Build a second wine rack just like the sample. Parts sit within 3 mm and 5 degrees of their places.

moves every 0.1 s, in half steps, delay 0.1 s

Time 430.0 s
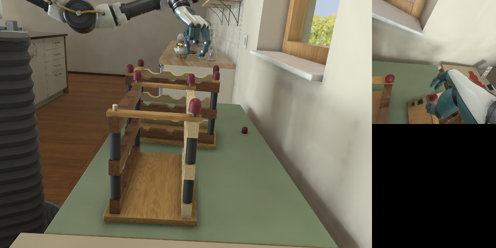C519 R508520501500600500576500435038t515521624i524574625m506574625r490540566l479539559e414500510

B540525501
B542526500
B544527500
B546529500
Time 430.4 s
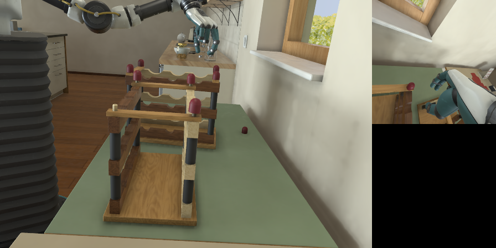C519 R517520519500600500576500436038t515521624i524574625m506574625r490540566l479539559e423500528

B547530500
B548530500
B549530501
B549530501
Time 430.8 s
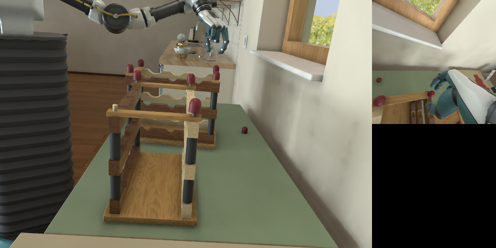C519 R528520540500600500576500436038t515521624i524574625m506574625r490540566l479539559e434500548

B548530500
B546529500
B545529500
B543527501
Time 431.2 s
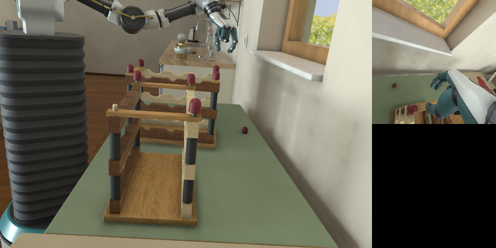C519 R540521561499600500576500436038t515521624i524574625m506574625r490540566l479539559e445500570

B541526500
B538524500
B536522500
B532520501
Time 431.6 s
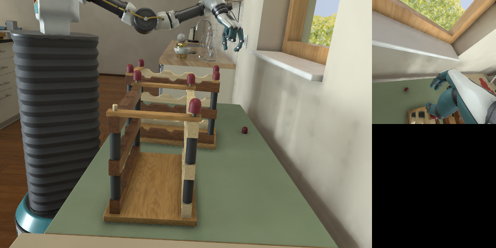C519 R550521580499600500577500436038t515521624i524574625m506574625r490540566l479539559e455500588

B528517500
B524515500
B520512500
B516510500
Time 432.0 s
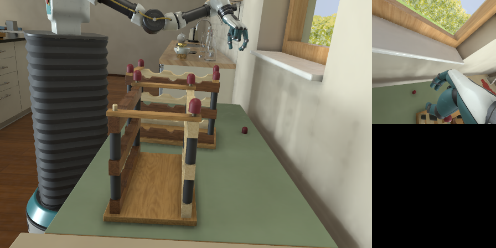C519 R557520593499600500577500436038t515521624i524574625m506574625r490540566l479539559e462500601

B511507500
B506504500
hold
hold
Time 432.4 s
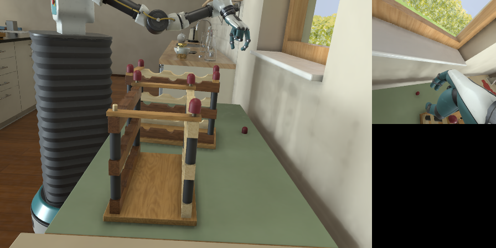C519 R560521599499600500577500436038t515521624i524574625m506574625r490540566l479539559e465500607

hold
hold
hold
R498498504
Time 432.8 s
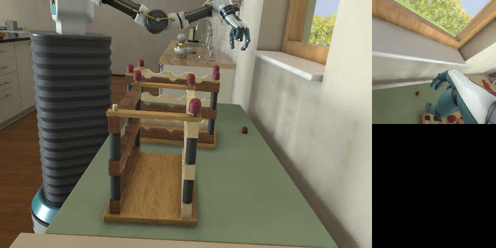C519 R559520598500600500577500436038t515521624i524574625m506574625r490540566l479539559e465500607

R496502500
R496510498e501512497
R496520498e503524498
R496532500e504536500
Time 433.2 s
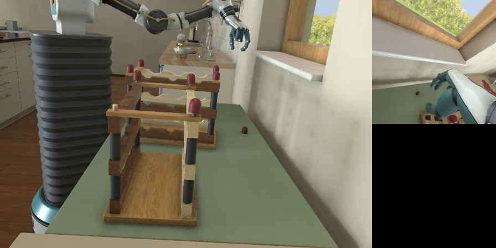C519 R559521599500600500577500436038t515521624i524574625m506574625r490540566l479539559e465500607

R497538502e504544500
R497542502e503548498
R497552502e501554497
R496550500e502552496
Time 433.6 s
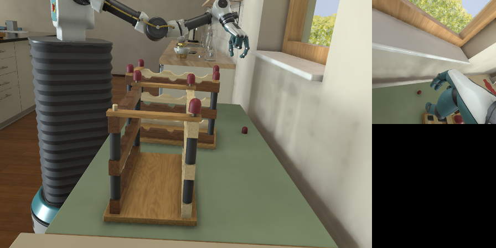C519 R559530598499600500577500436038t515521624i524574625m506574625r490540566l479539559e465509607

R497542499e503548498
R497538499e506546499
R497538502e506546499
R497540502e504548500
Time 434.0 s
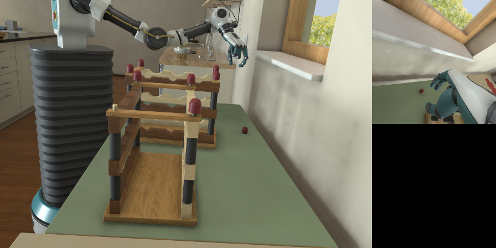C519 R559540598499600500577500436038t515521624i524574625m506574625r490540566l479539559e465519606

R496540500e506548499
R497540499e506548499
R497540499e506548499
R497540499498500501500e506548499
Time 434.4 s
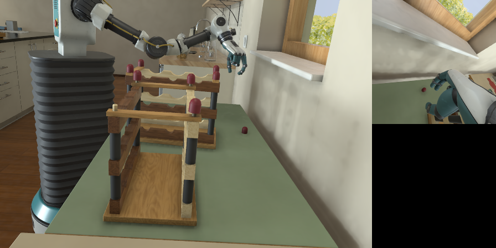C519 R559549598499600500577500436038t515521624i524574625m506574625r490540566l479539559e465530606

R496538500e506548499
R497538502e506550499
R497542502e507552496
R498542501e507554496
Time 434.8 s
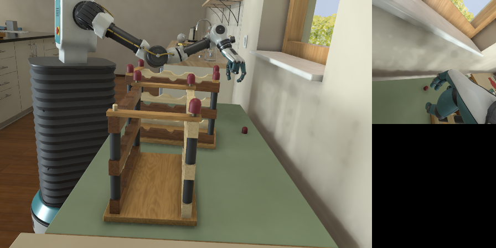C519 R559557598499600499577500436038t515521624i524574625m506574625r490540566l479539559e466539606

R497544499e507556496
R497542499e507556496
R496542500e507556496
R497540502e508554498
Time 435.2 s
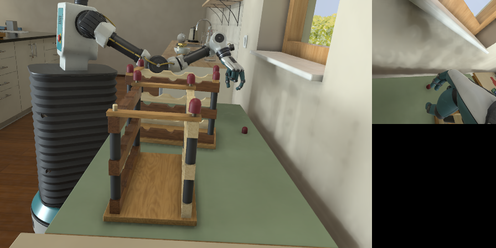C519 R559567598499600499577500436038t515521624i524574625m506574625r490540566l479539559e467551606

R497542502e507554496
R498540501e510554497
R497542499e509556495
R497542499e509556495
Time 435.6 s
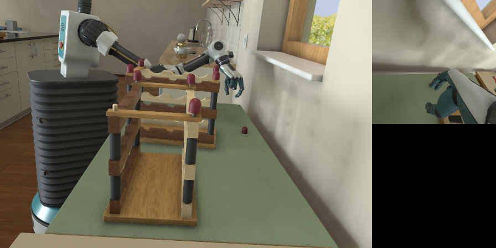C519 R559575599499600499577500436038t515521624i524574625m506574625r490540566l479539559e469562605

R496540500e509556495
R496540500e511556496
R496538500e511556496
R498536501e511554496
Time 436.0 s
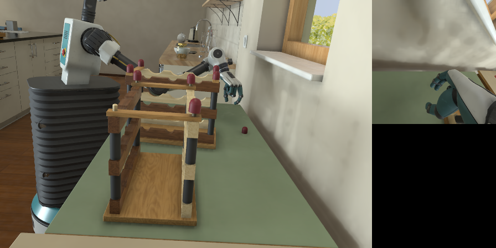C519 R559584598499600499577500436038t515521624i524574625m506574625r490540566l479539559e470573604

R498530501e514552496
R497522499502500499500e514548496
R496512500e511532496
R496500500e506512499
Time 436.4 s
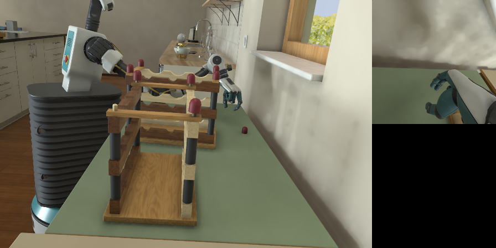C519 R559591598499600499577500436038t515521624i524574625m506574625r490540566l479539559e472584603

hold
hold
R498500501
hold
